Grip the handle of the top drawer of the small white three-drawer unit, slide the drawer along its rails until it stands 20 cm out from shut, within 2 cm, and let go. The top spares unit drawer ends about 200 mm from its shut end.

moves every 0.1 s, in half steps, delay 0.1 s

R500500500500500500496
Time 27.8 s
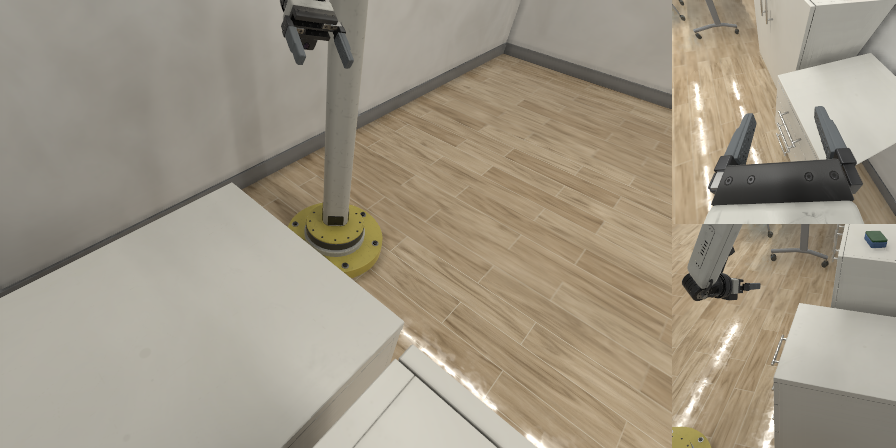C546 R498559388531542414412479458068

R502514497502500504500
R506534490508500510493
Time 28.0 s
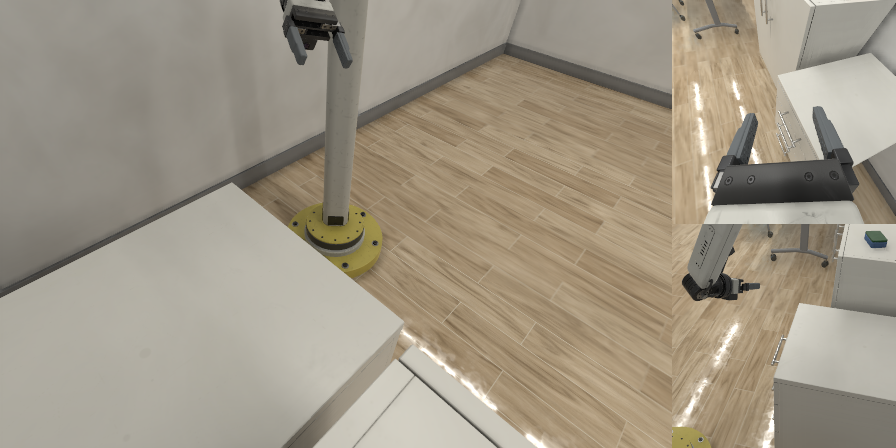C546 R498559388531542415412479458064

R510560483516500516500
R513584478523500523493
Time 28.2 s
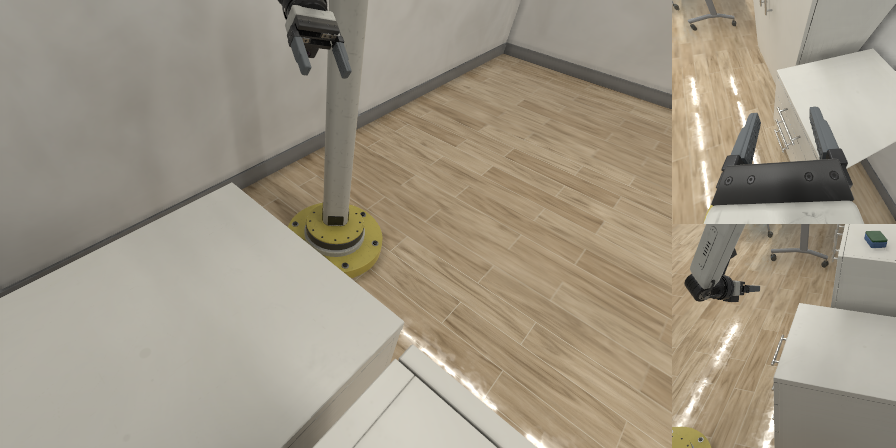C546 R499564386529547416413477457057

R515598474527500528500
R514602473527500528493
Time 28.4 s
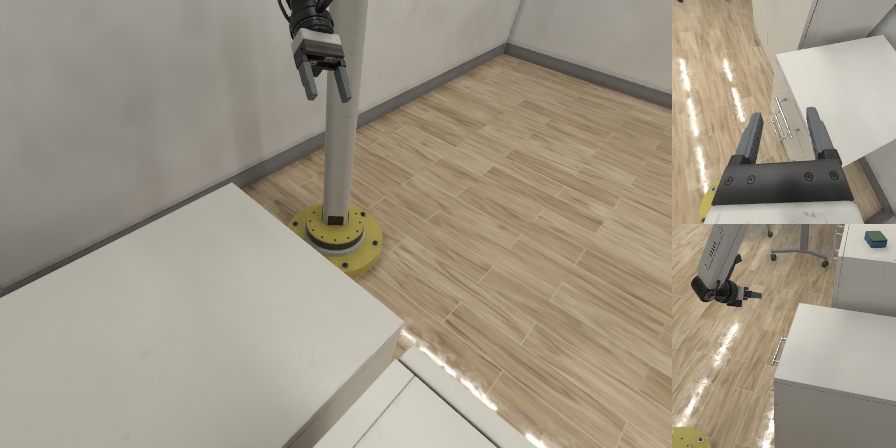C546 R500574384524557421415473455050

R512602472527500528500
R510600471527500528493
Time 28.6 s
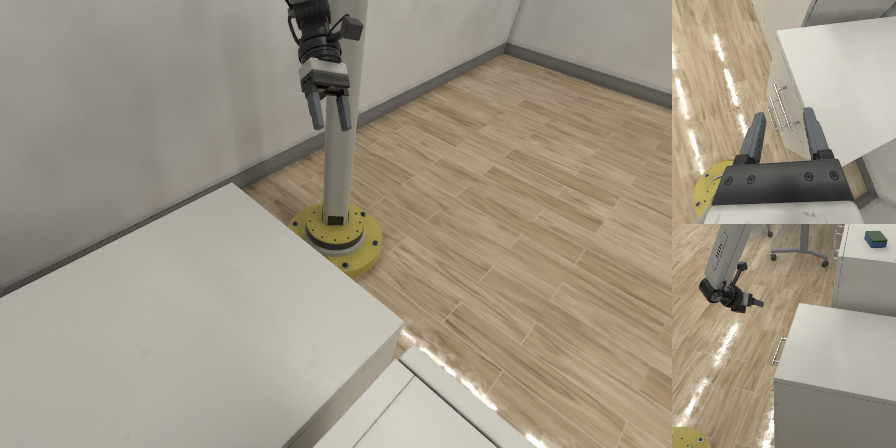C546 R502585381518566427418469452043

R506598471527500528500
R503598472527500528495
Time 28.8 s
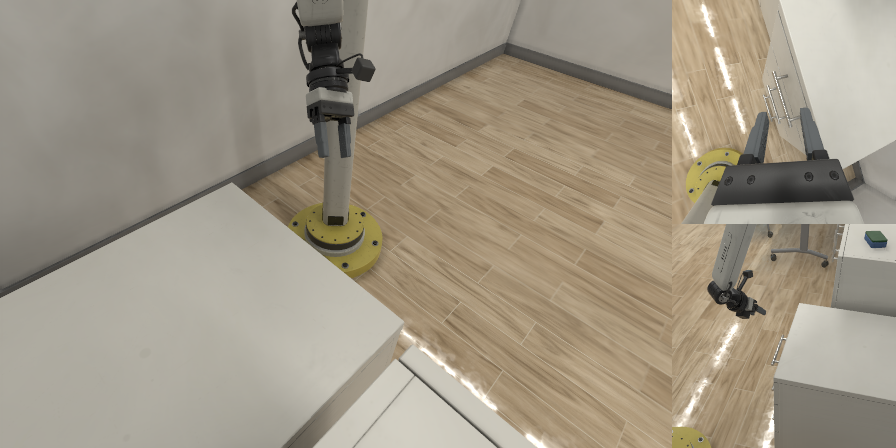C546 R503596377510575434422465448036

R500598472527500528500
R497598470527500528500
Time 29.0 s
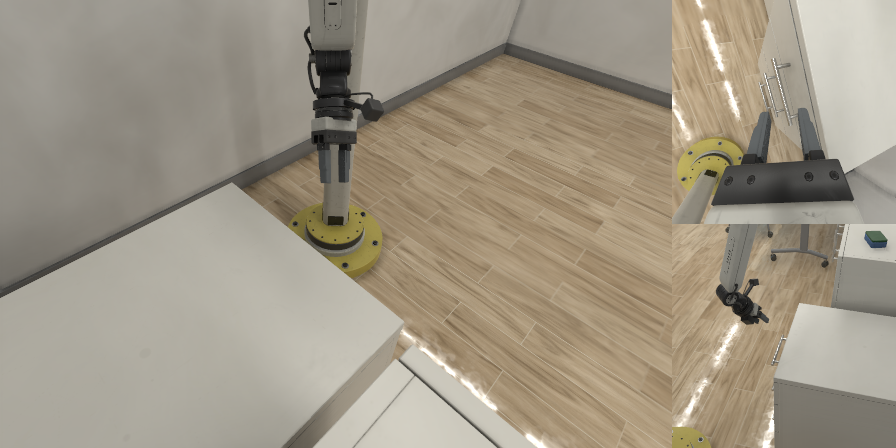C546 R503607374502582442426463444031

R493590473526500527500
R491576476523500523500
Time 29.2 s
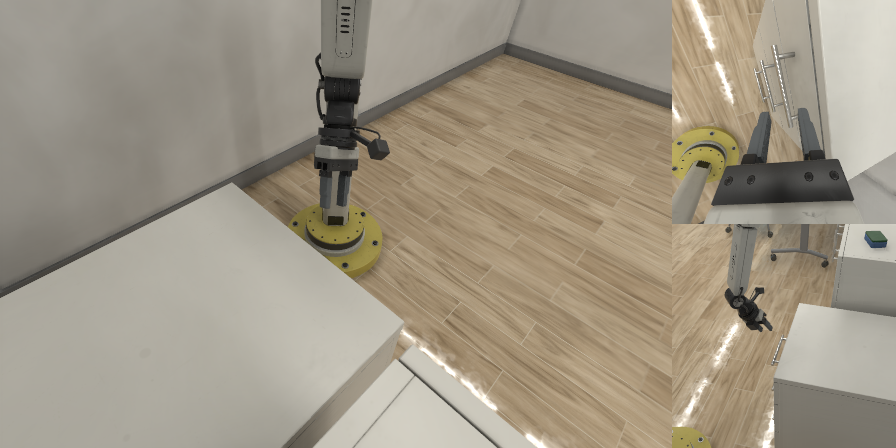C546 R503617371493587451430461441031

R492558481517500518500
R493542484512500512500
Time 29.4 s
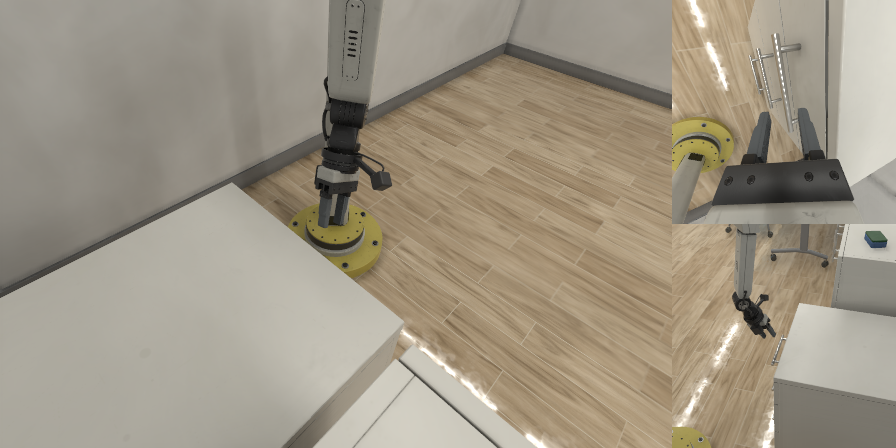C546 R502625368486590458433460437031

R495526490508500507500
R498510496
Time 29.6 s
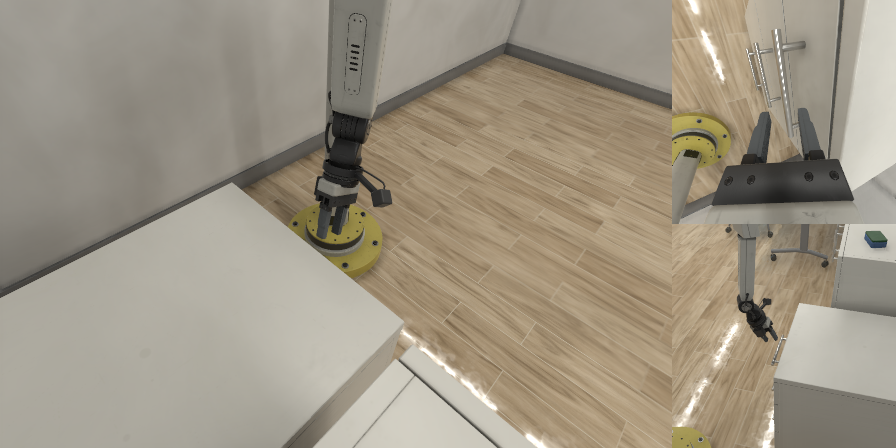C546 R501629367483591461434460436031

hold
hold
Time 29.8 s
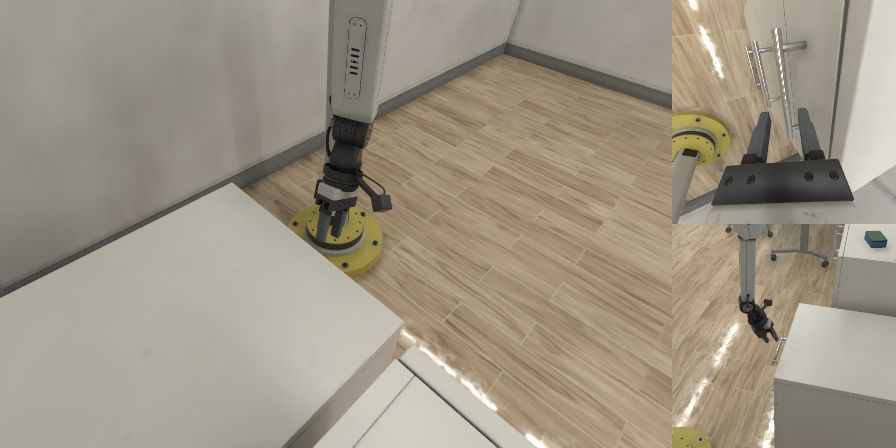C546 R501630367483591462435460436031

R500502500
R496516495
R490530489
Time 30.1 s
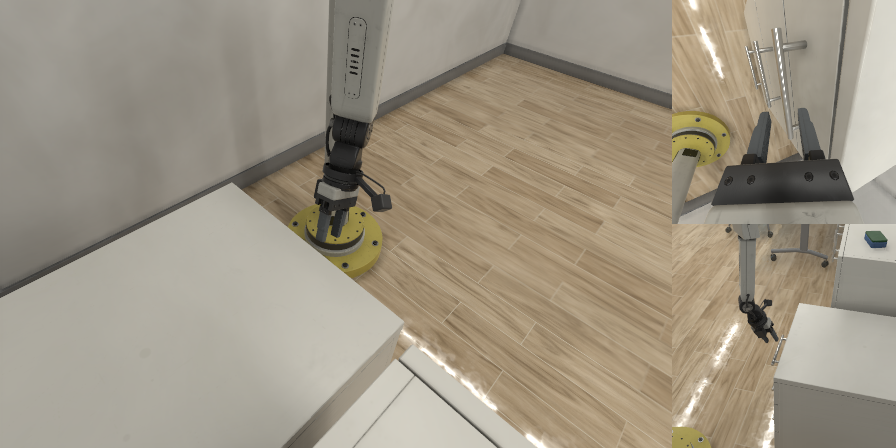C546 R501630367483591462435460436031

R489540484
R488546481
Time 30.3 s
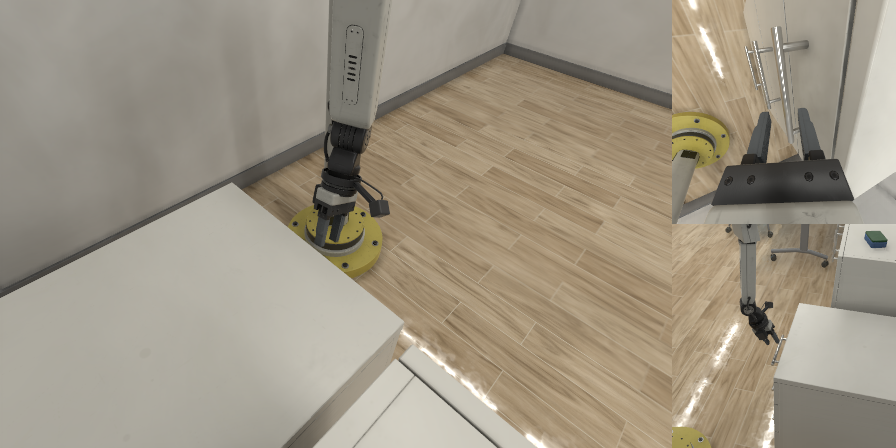C546 R500633366483591462435460436031

R490546482
R492538486
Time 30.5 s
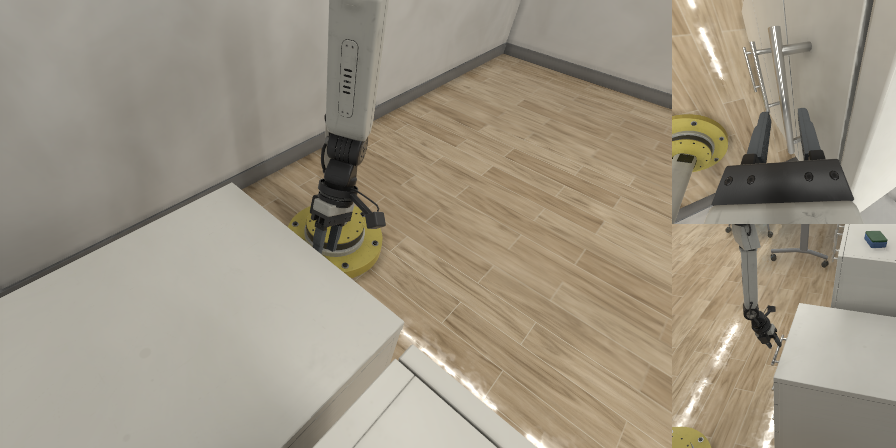C546 R499638364483591462435460436031

R496528488
R496520491
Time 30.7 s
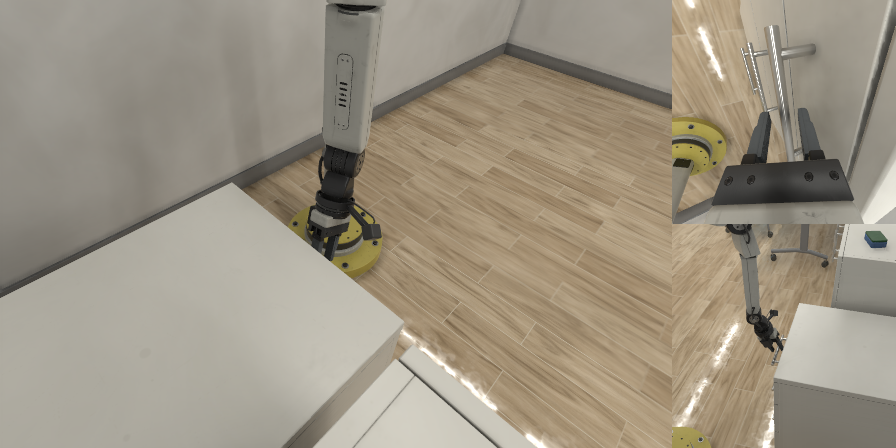C546 R498642362483591462435460436031

R498510496
hold
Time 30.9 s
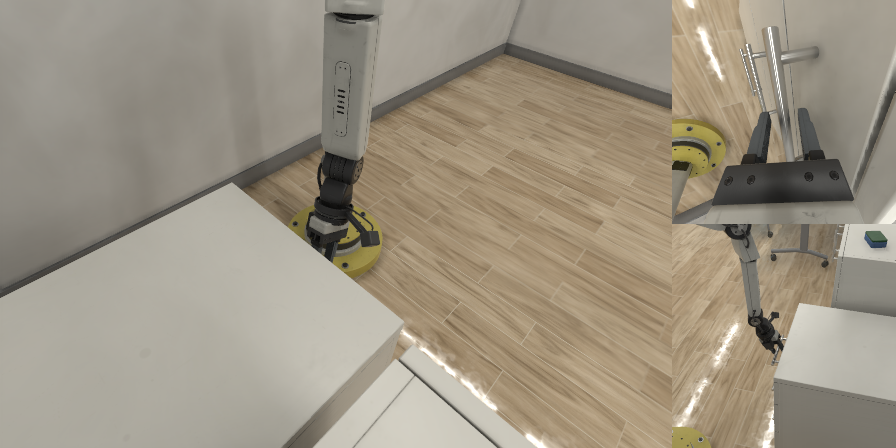C546 R497645361483591462435460436031

R500500500
R500500500499500502469
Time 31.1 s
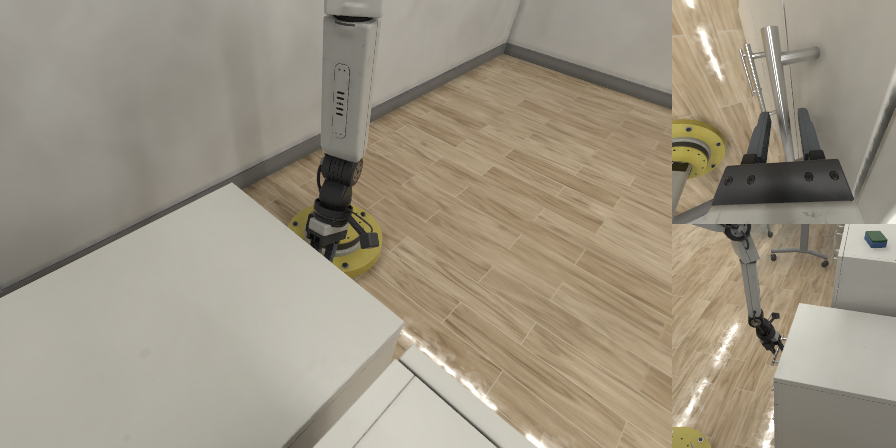C546 R497645361483591462435460436031

hold
hold
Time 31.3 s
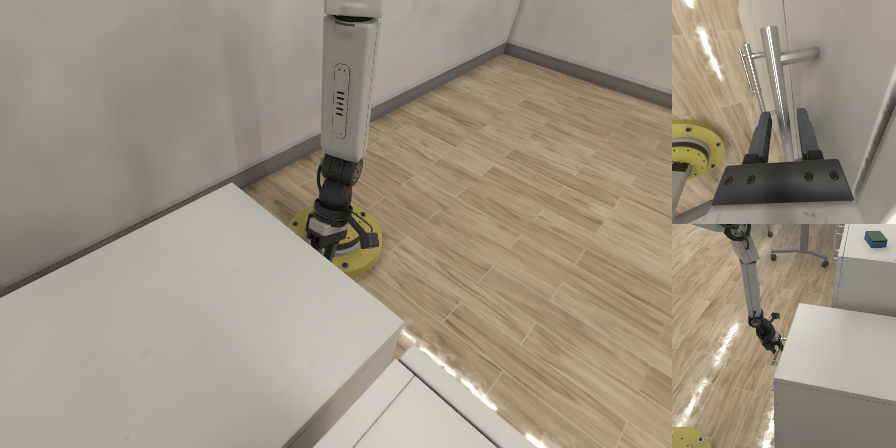C546 R497645361482591462435460436018

hold
hold
hold
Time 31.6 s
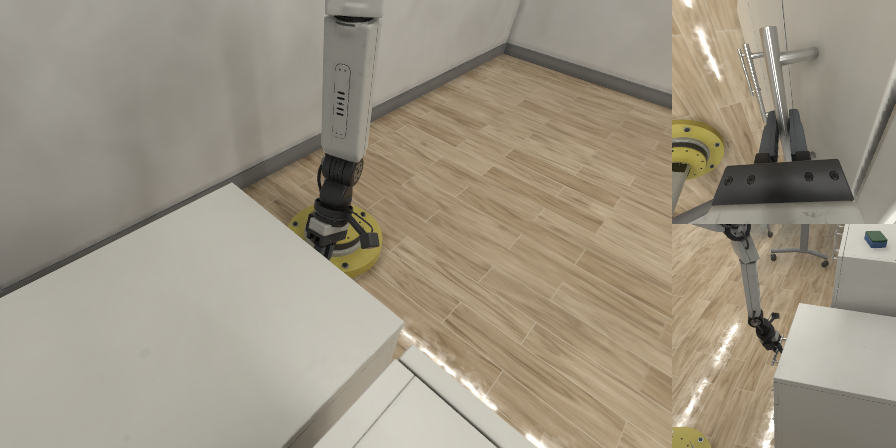C546 R497645361482590461435460436012

R508500507
R516500516
R529502529
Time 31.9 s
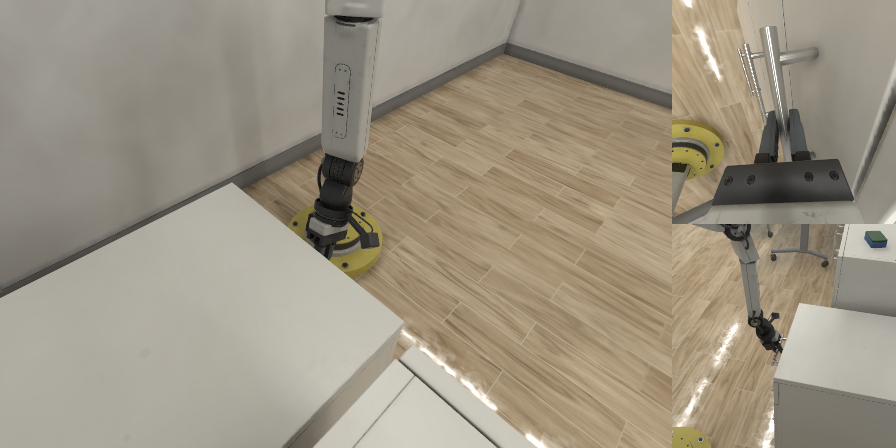C546 R497645361482590461435459436012

R541502541
R552502550
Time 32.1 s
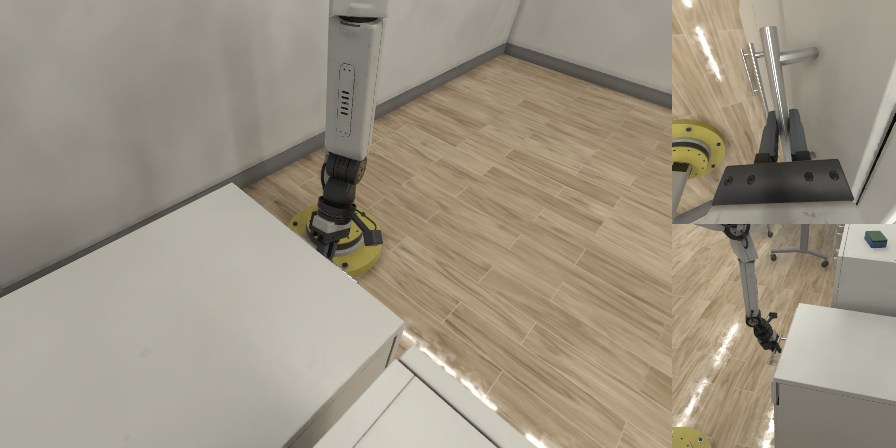C546 R500645363482590461435459436012

R554502554
R557502556
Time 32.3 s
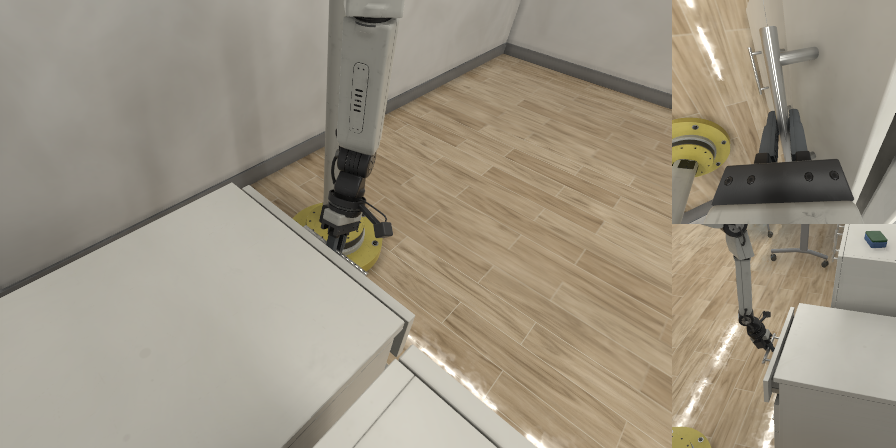C546 R505645368482590461435459436012

R557502556
R557502556
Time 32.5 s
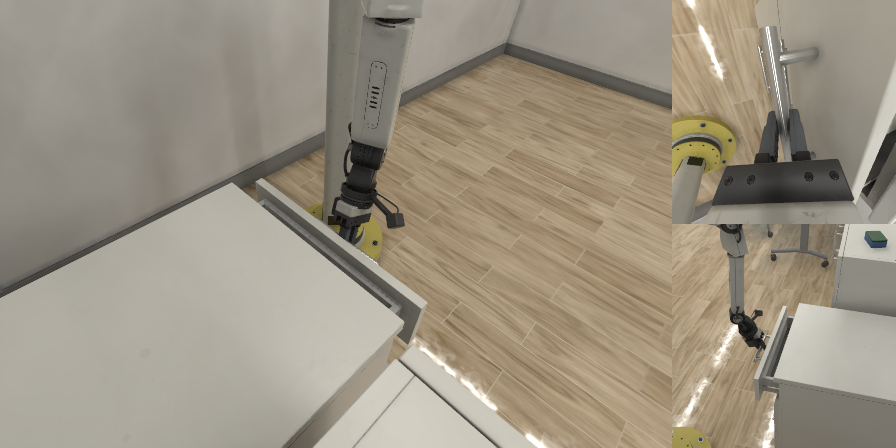C546 R511645374482590461435459436012

R557502556
R557502556
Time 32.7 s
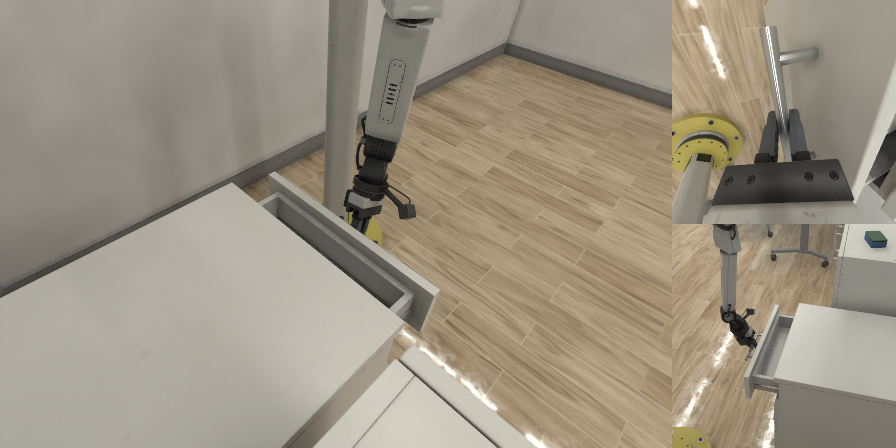C546 R517645380482590461435459436012

R556502555
R550502549
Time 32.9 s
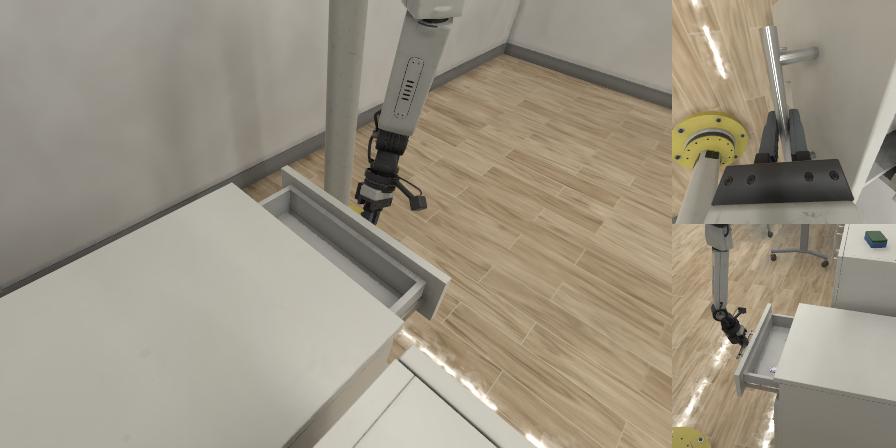C546 R523645386482590461435459436012

R542502542
R531500530
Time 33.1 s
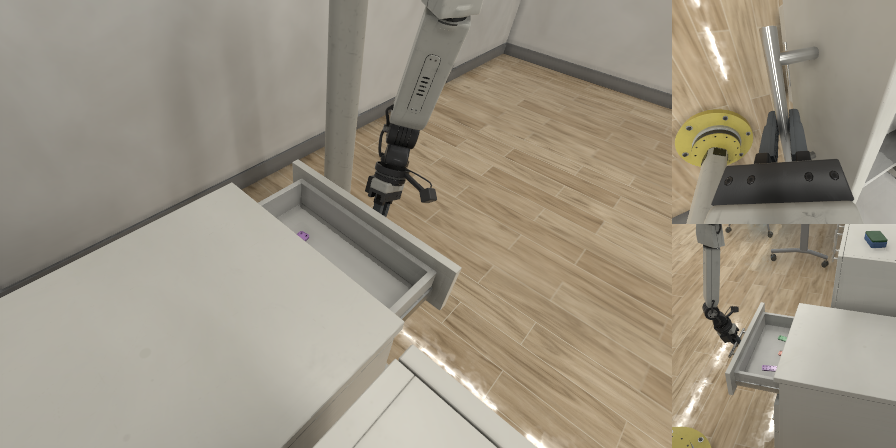C546 R528645391482590461435459436012

R521500520
R512500512
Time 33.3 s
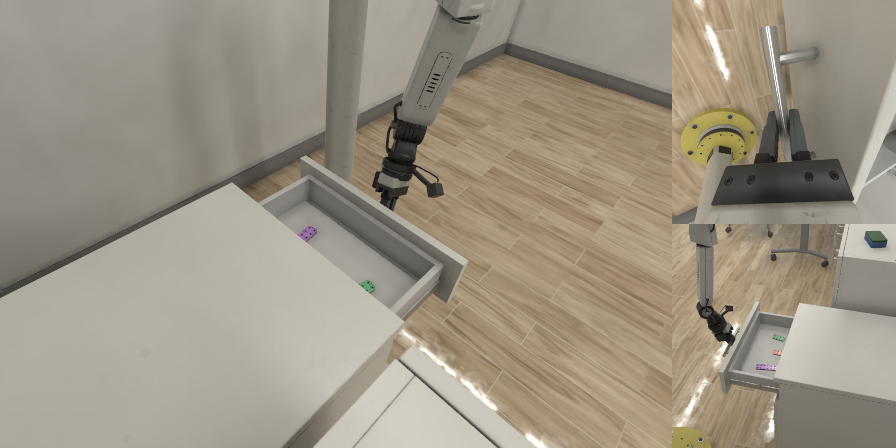C546 R531645394482590461435459436012

hold
hold
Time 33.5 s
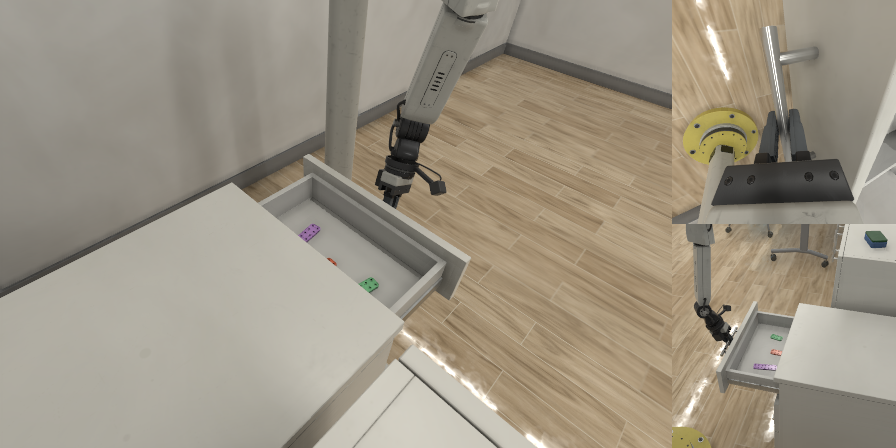C546 R533645396482590461435459436012

hold
R500500500501500498519
hold
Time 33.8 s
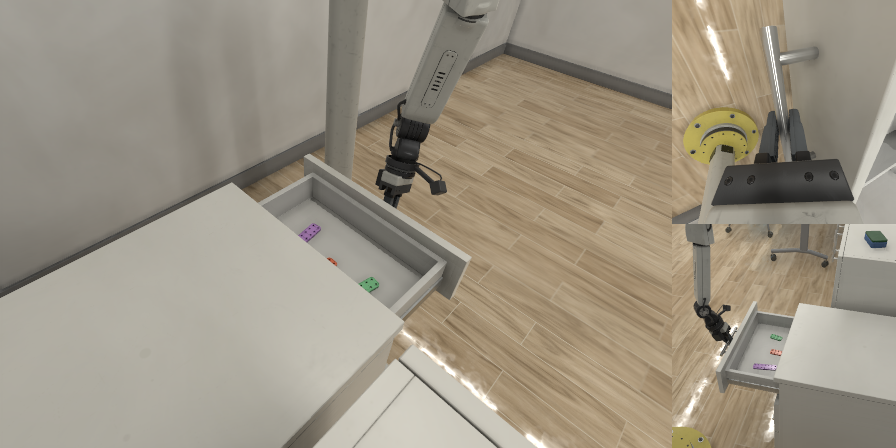C546 R533645396482590461435459436012

hold
hold
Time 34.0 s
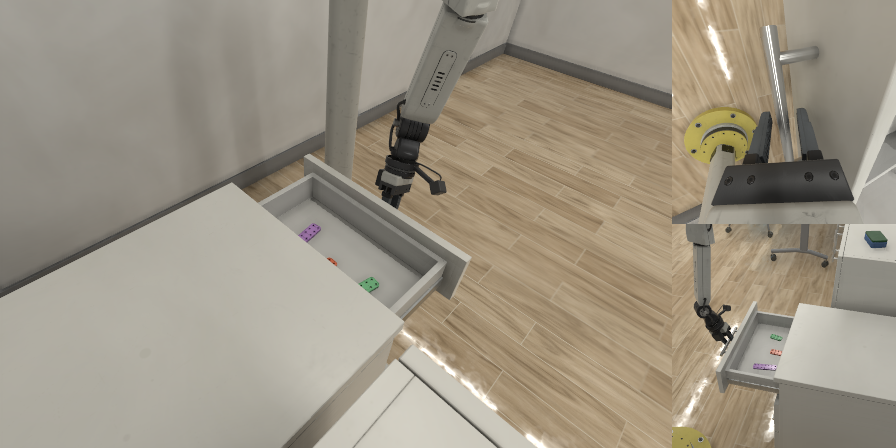C546 R533645396482591462435460436031

R502490504
R507472511
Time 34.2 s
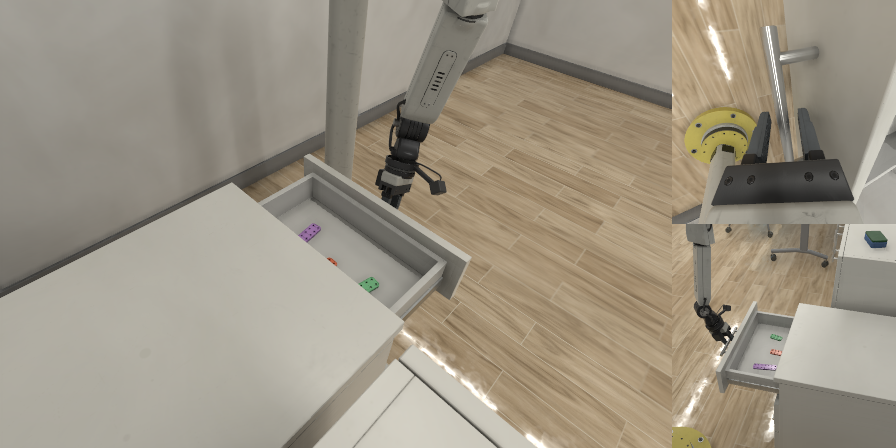C546 R533645396482591462435460436031

R511450521
R515428530
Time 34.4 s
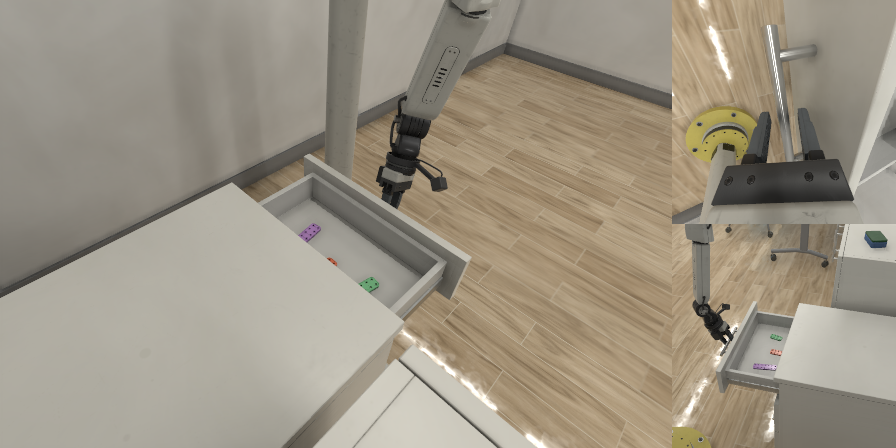C546 R533642397482591462435460436031

R517420534500500500537
R515426530
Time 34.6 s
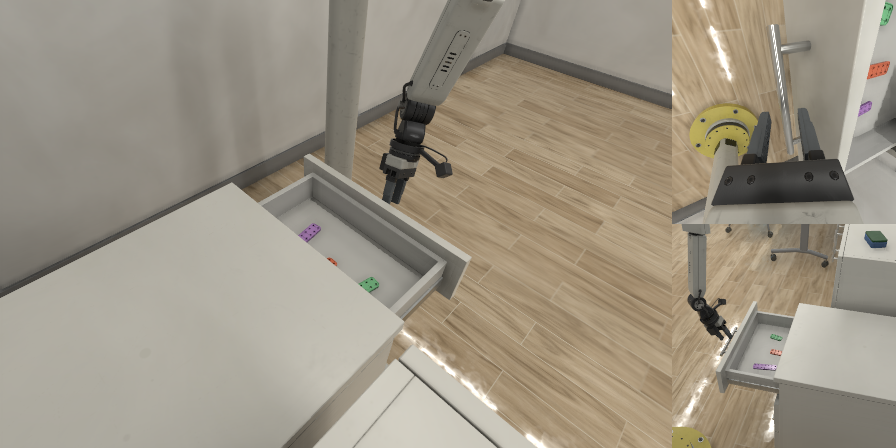C546 R535635400482591462435460436031

R512442523
R508458519
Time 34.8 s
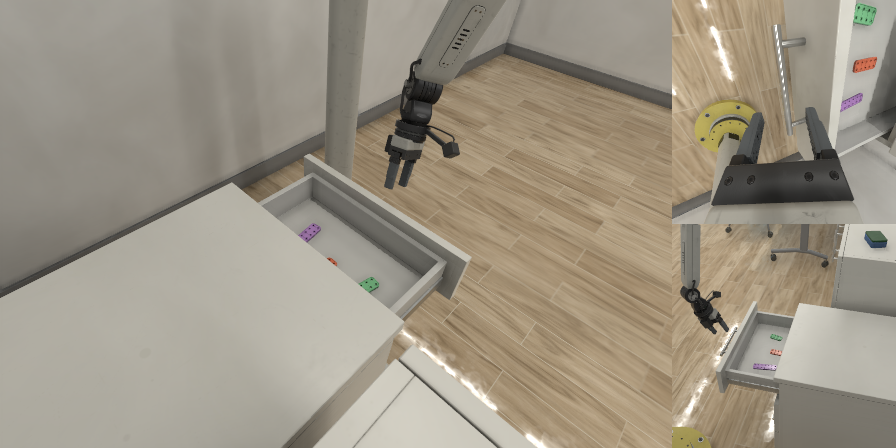C546 R536626404482591462435460435059

R504474512
R504488505
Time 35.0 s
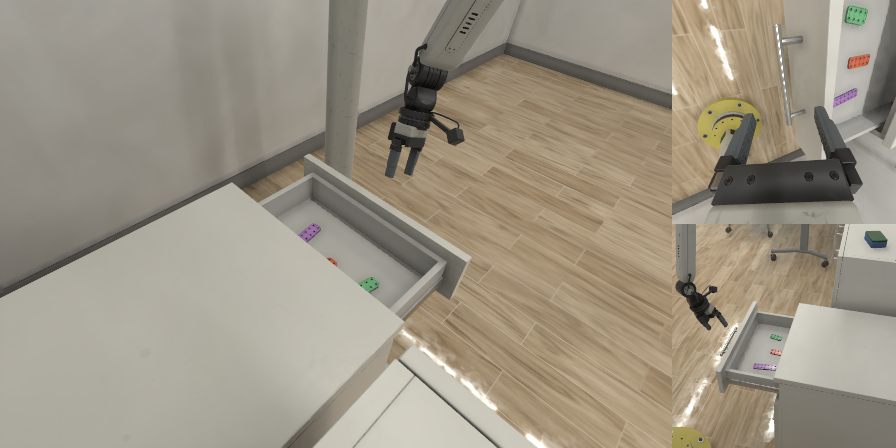C546 R537622406482591462435460436068

hold
R500500500
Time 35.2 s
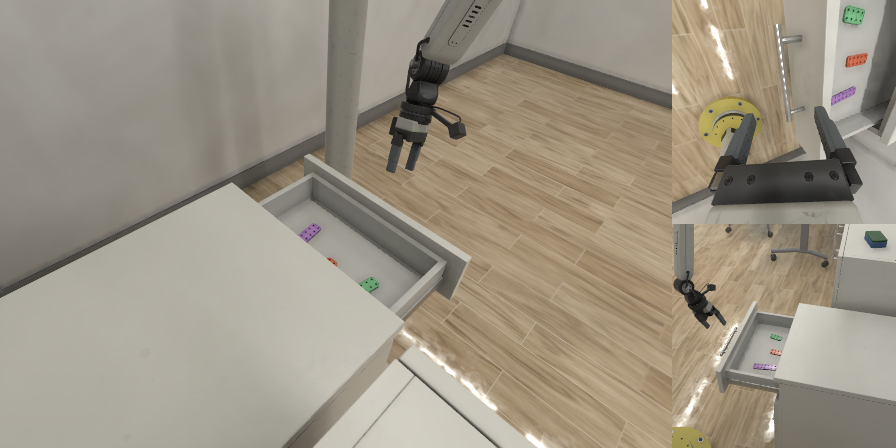C546 R538620406482591462435460436068

hold
hold
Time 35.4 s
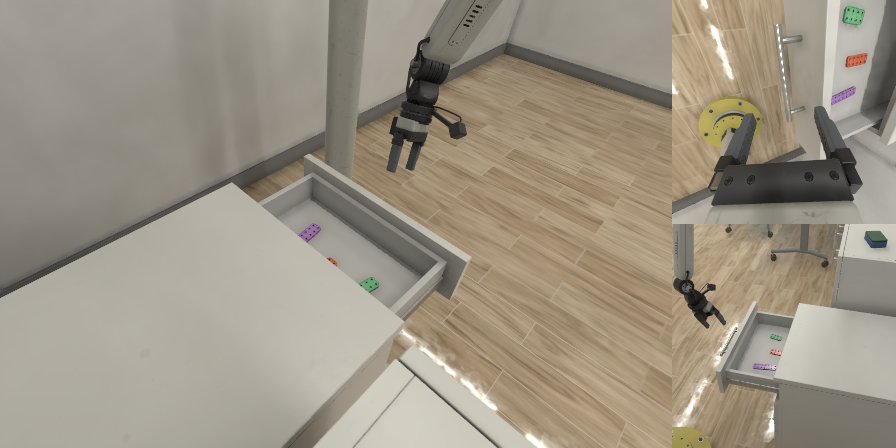C546 R538620406482591462435460436068

hold
hold
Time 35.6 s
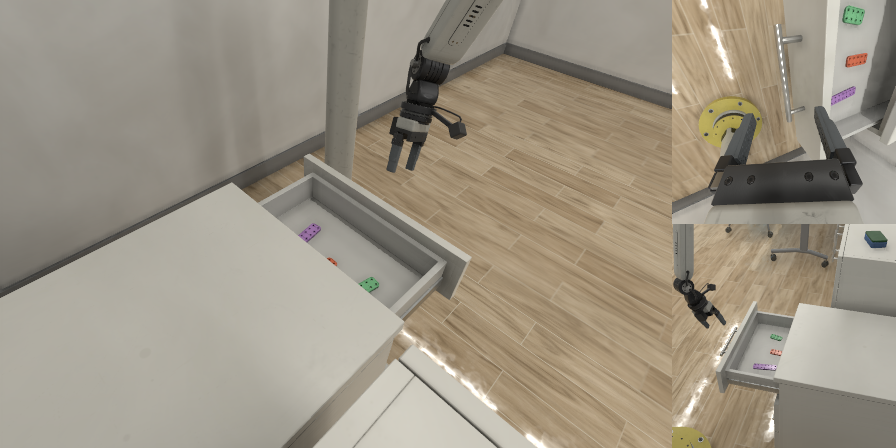C546 R538620406482591462435460436068

hold
hold
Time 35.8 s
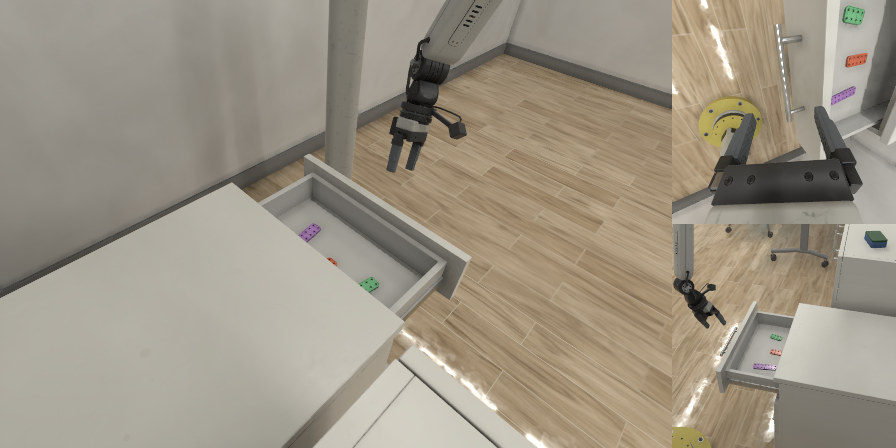C546 R538620406482591462435460436068

hold
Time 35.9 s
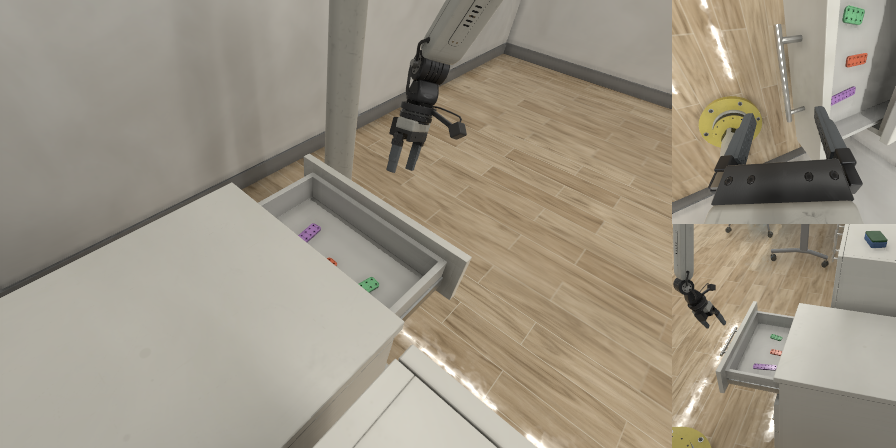C546 R538620406482591462435460436068

hold
hold
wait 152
done
